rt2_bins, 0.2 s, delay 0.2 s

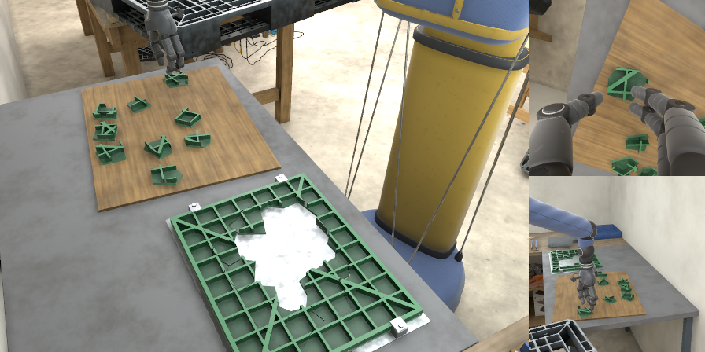R 445 -711 70, 0 1 -100, 7 100 1, 44, tips 0 -34 177, 15 33 178, -15 33 178. Base. Camera 1216 430 754, -55 -52 -65, -68 73 0

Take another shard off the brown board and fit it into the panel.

0 128 128 127 127 127 128 181 128 128 128 128 128 128 128 128 128 128 128 128
